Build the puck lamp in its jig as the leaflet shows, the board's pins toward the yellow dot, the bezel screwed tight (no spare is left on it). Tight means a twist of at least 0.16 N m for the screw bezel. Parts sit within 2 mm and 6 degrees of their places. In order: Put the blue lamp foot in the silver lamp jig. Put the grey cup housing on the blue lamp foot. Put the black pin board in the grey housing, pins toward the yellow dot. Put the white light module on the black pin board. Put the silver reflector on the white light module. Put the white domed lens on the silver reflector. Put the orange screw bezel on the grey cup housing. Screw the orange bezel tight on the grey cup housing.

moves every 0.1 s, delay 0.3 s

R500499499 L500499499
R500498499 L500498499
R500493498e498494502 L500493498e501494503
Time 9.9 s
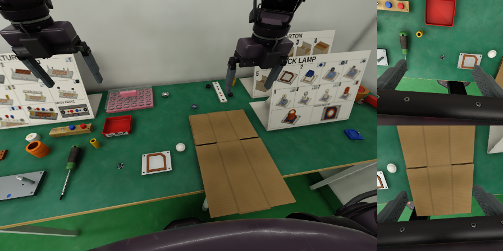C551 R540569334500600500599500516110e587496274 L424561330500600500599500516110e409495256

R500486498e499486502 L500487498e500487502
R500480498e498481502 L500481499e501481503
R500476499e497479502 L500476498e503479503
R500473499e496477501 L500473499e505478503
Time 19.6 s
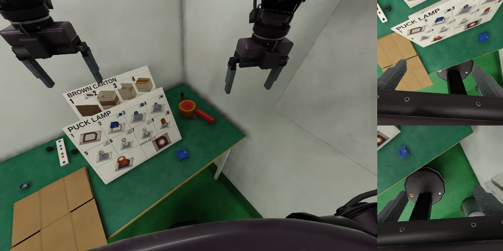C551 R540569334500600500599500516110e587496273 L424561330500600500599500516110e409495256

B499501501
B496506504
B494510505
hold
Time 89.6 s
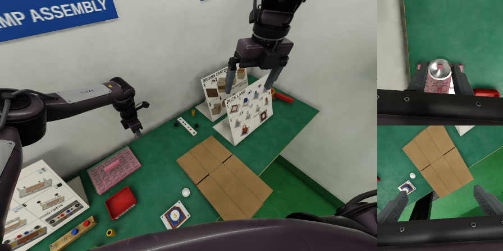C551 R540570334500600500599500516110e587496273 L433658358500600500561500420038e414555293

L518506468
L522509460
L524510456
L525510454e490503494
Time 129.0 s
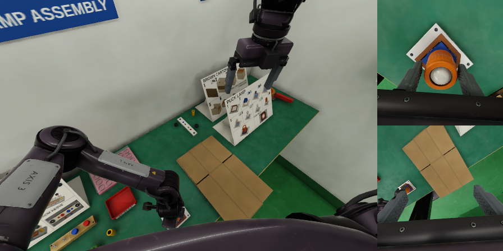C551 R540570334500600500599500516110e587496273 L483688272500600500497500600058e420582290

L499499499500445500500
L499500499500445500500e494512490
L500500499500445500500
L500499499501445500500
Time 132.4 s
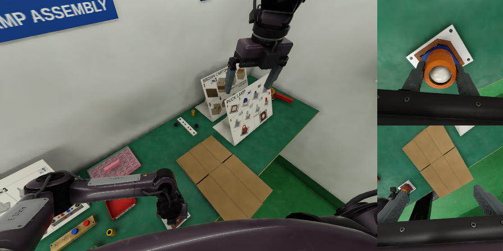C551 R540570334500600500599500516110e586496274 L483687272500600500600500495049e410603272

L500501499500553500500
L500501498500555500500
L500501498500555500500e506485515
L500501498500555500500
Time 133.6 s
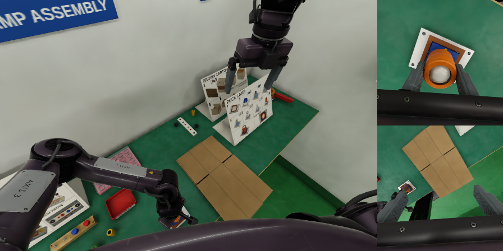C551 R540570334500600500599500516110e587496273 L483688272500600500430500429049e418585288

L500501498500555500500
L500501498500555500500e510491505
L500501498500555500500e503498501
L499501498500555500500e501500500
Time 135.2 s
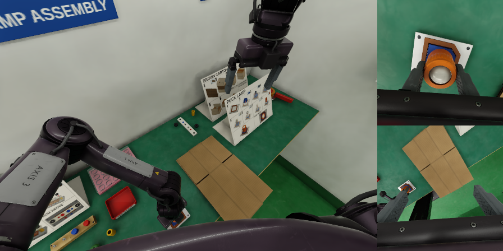C551 R540570334500600500599500516110e587496273 L483688272500600500581500559049e427574295

L500501499500519500500
L500501499500515500500
L500501499500512500500
L500501498500510500500
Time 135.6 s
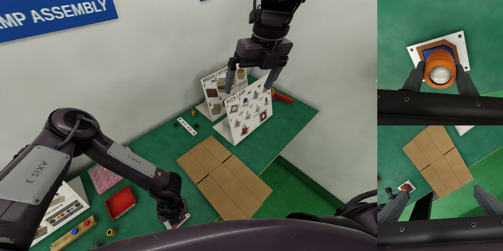C551 R540570334500600500599500516110e586496274 L483688272499600500597500524049e431570296

L500501499500508500500
hold
hold
L500501499500503499500
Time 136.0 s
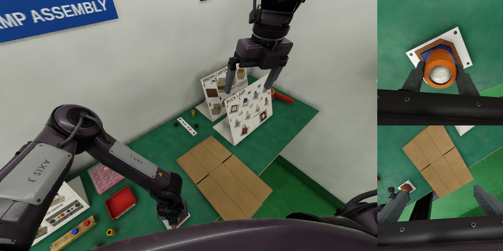C551 R540570334500600500599500516110e586496274 L483688272499600500599501511049e433569297

L500501499500505499500
L500501500500506500500
L500501500501506500500e508494502
hold
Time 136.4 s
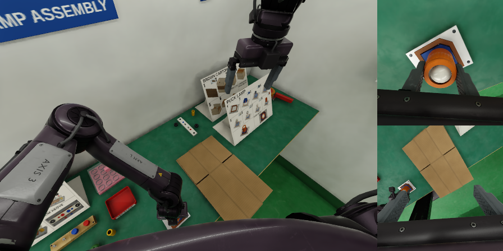C551 R540570334500600500599500516110e586496274 L483688271500600500600500506048e433568297

L500501500500503500500
hold
hold
L500501500500501500518
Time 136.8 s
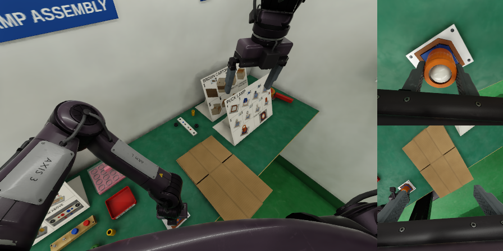C551 R540570334500600500599500516110e586496274 L483688272500600500600500502048e435567298

hold
hold
hold
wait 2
L499498499
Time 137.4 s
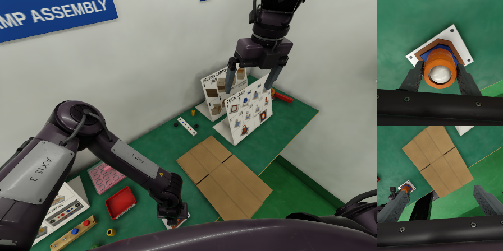C551 R540570334500600500599500516110e586496273 L483688272500600500600500501066e435567297

L499493499501498500500
L499486499501494500500
L498475499500488500500
L494467498500483500500
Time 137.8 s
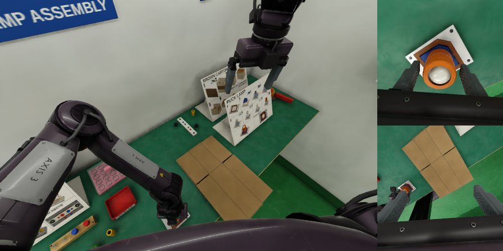C551 R540570334500600500599500516110e586496273 L483688272500600500600500501066e435566297

L478468496500482500500
L462474493500483500500
L456481492500486500500
L460485492500489500500
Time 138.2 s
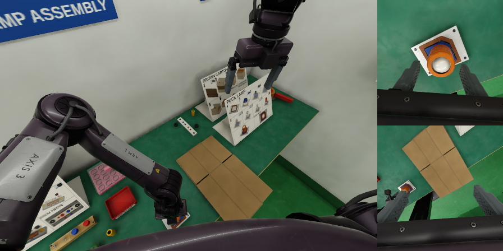C551 R540570334500600500599500516110e586496273 L480676271500600500598500521066e427558297

L471489494500492500500
L483493496500495500500e475497488
L493497497
L499499498500499500500
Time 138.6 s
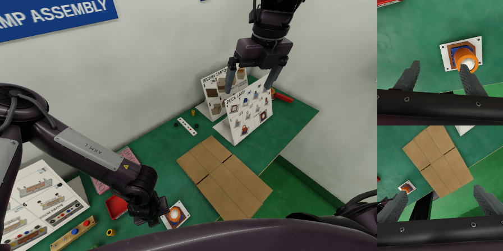C551 R540570334500600500599500516110e587496273 L464668269500600500592500540066e410551291

hold
hold
hold
hold
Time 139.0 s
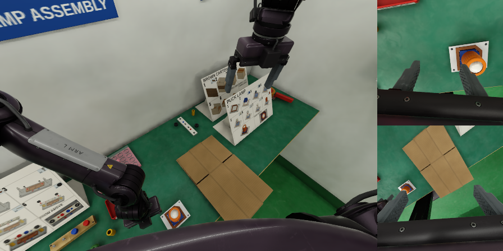C551 R540569334500600500599500516110e586496273 L461666268500600500590500543066e406551290

hold
hold
hold
hold
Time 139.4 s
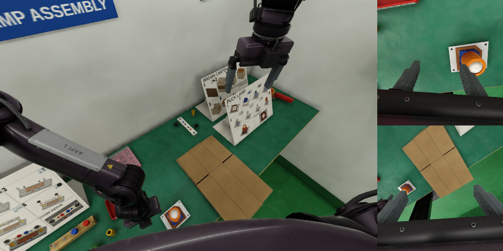C551 R540569334500600500599500516110e586496273 L461666268500600500590500543066e406551290

hold
hold
hold
hold
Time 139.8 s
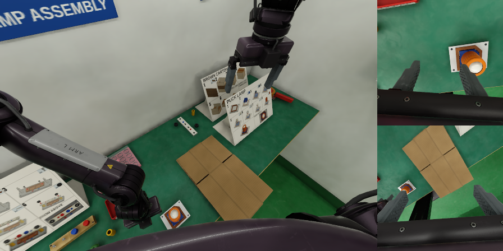C551 R540569334500600500599500516110e586496273 L461666268500600500590500543066e406551290

done
